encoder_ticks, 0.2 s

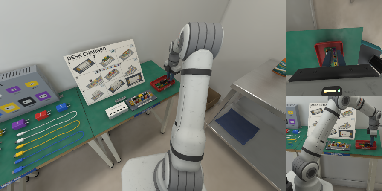R joints 15 33 91 1 56 -131, 622 -152 847, 2 0 -100, -90 -43 -2, 19. Torso joints 360. Camera 2 137 1390, 66 -11 -74, -16 -99 0
2222,2425,3078,2054,2680,554,19,360

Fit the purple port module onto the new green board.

2222,2433,3082,2054,2668,554,19,360
